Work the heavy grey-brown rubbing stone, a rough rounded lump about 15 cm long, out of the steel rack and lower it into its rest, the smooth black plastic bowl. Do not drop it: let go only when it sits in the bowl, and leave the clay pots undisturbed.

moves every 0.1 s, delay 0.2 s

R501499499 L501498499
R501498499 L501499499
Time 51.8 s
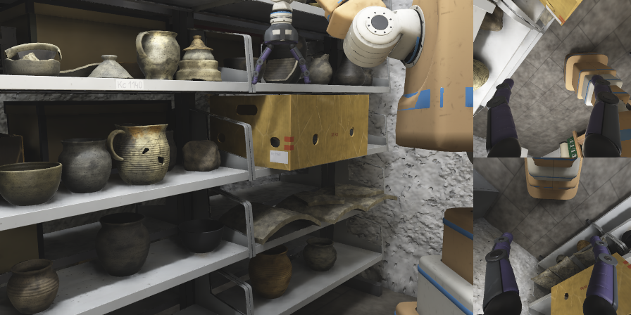C508 R634494534500600500400500498126t500426646i500574647e688416520 L529486556500600500600500502126t500575646i500426647e528415500

R501495499e498501504 Le499499503
R501492498e498500506 Le496497502
R501489498e498498507 Le495495502
R501487499e498495505 Le494494503
R501484499e497491504 L501500499e493493503
R501482499e497488504 Le492492504
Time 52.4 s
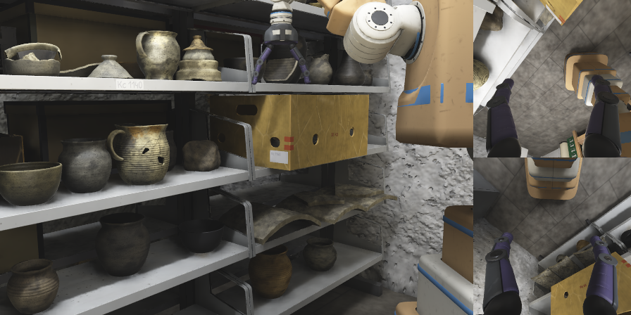C508 R634491534500600500400500498126t500426646i500574647e688416521 L529486556500600500600500502126t500575646i500426647e526413501

R502480498e497487504 Le492490504
R502478498e497485503 Le492489504
R501478499e497483502 Le492490504
R501477499e497480500 Le492489505
R501477499e498479499 L501498498e493489505
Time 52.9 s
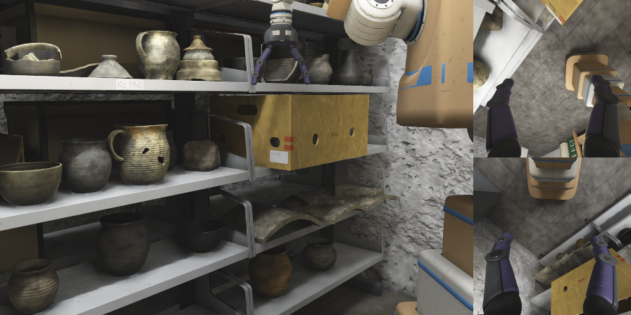C508 R634482534500600500400500498126t500426646i500574647e687410523 L529486556500600500600500502126t500575646i500426647e522408502

R501478499e498479499 Le494489505
R502479498e498481499 Le495490505
R502481498e499483499 Le496491505
R501483499e499484499 Le497492505
R501486499e498487499 Le498493504
